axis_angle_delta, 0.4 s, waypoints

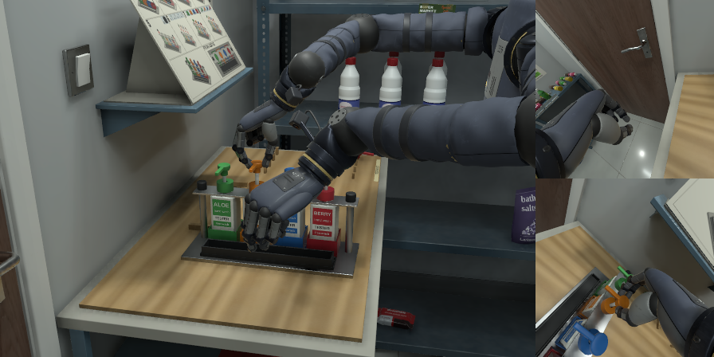R 587 57 211, 0 -6 -100, 99 10 -1, 19, tips 15 30 124, 24 62 125, 6 66 125, -10 43 56, -22 42 51. L 499 409 202, 24 -5 -97, -69 -71 -14, 0, tips 15 -37 124, 17 -57 126, 6 -44 74, -10 -40 66, -21 -39 60. Base. Camera 310 1186 610, 21 -91 -35, -98 -22 -1

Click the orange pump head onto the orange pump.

right position: 0.0 0.1 -0.7; gripper: 0.4; thumb: 0.3 2.5 -0.9; index: -0.3 -1.1 -0.3; middle: 0.0 -1.3 -0.5; ring: 0.0 0.0 0.0; little: 0.1 -0.1 0.0
left position: 0.0 0.1 0.0; rotation: 0.69 0.52 -0.51 0.6; gripper: 0.0; thumb: 0.0 0.0 0.0; index: 0.0 -0.1 0.0; middle: 0.0 0.0 0.0; little: 0.1 0.0 0.0
base: 0.0 0.0 -0.1
